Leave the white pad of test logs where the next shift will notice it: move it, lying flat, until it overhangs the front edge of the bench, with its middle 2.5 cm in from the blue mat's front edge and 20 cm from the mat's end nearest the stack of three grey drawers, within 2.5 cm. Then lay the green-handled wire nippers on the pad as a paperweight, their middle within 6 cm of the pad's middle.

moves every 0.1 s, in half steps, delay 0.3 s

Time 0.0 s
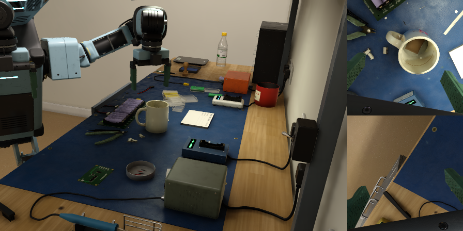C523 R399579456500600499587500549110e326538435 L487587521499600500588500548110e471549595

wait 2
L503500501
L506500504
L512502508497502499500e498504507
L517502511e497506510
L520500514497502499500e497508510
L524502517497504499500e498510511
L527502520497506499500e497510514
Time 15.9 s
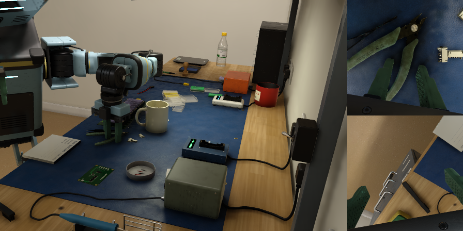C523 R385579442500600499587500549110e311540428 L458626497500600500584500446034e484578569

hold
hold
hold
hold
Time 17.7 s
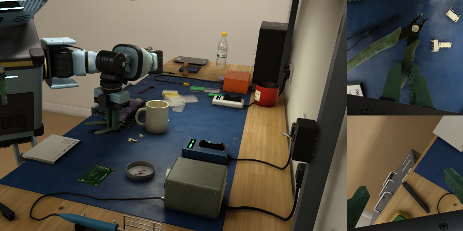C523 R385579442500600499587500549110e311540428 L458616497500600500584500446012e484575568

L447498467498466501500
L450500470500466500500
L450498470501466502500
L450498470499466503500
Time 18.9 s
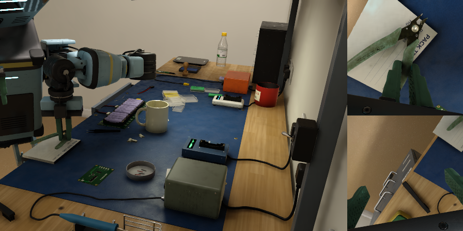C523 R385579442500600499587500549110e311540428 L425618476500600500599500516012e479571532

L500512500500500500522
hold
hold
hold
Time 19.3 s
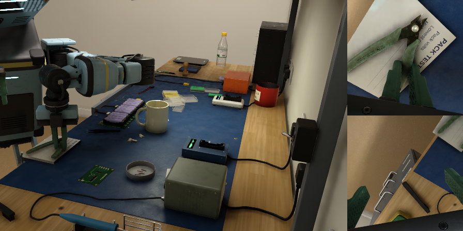C523 R385579442500600499587500549110e311540428 L423624475500600500598500518012e478574528

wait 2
L500498500
L500486500
L500468500500500500540
L501442502500500500540
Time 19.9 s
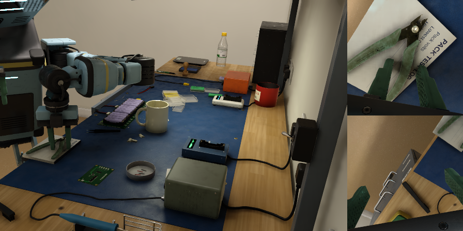C523 R385579442500600499587500549110e311540428 L423624475500600500598500518034e478574528

Re499500498 L502422510500500500540e498456507
L507416529500500500540e503454525
L514422546500500500540e510462541
L517442556500500500532
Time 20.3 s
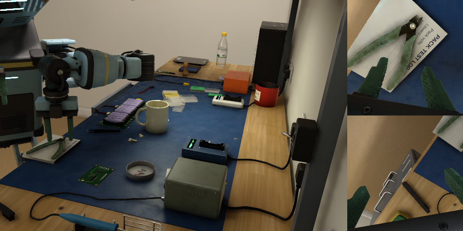C523 R385579442500600499587500549110e311540428 L423615475500600500598500518057e478571528

L516460552
L508480531
L502494512
hold
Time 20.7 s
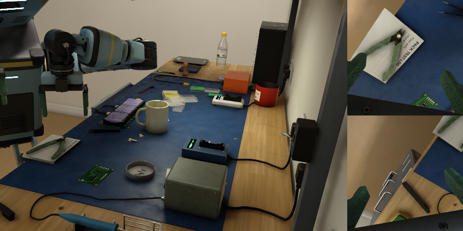C523 R385579442500600499587500549110e311541427 L426600485500600499598500518110e480563536

hold
hold
hold
hold
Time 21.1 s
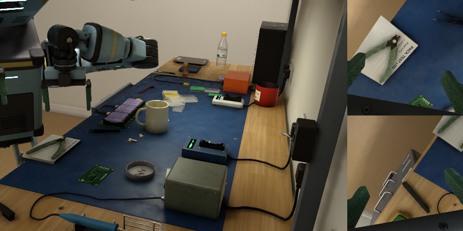C523 R385579442500600499587500549110e311541427 L426598488500600500598500518110e481562540

hold
hold
hold
hold
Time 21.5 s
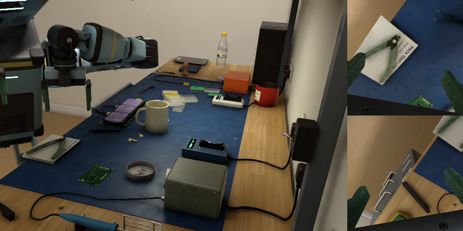C523 R385579442500600499587500549110e311541427 L426598488500600500598500518110e480562540

hold
hold
hold
hold
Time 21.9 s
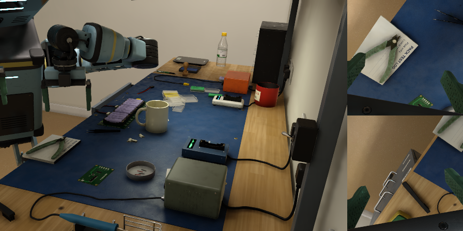C523 R385579442500600499587500549110e311541427 L426598488500600500598500518110e480562540

done
